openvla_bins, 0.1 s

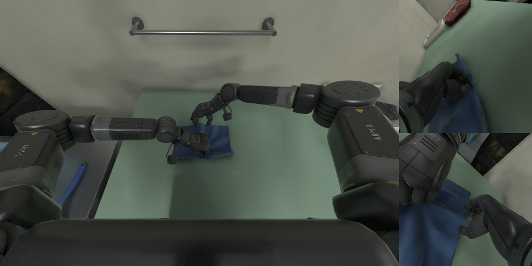R 13 -43 665, -3 54 84, -100 -5 0, 34, tips 15 22 125, 21 72 125, 4 71 126, -12 72 122, -27 74 109. L 10 96 604, 9 54 84, -99 10 5, 0, tips 18 -46 121, 23 -58 126, 4 -52 124, -12 -50 122, -28 -51 109. Base. Head 0 54. Camera 573, 0 -55 -84

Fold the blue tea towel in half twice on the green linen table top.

127 130 130 128 128 128 104 128 128 128 128 128 128 128 128 128 128 128 128 128 128 128 128 128 128 128 128 128 0 128 128 128 128 128 128 128 128 128 128 128 128 128 128 128 128 128 128 128 128
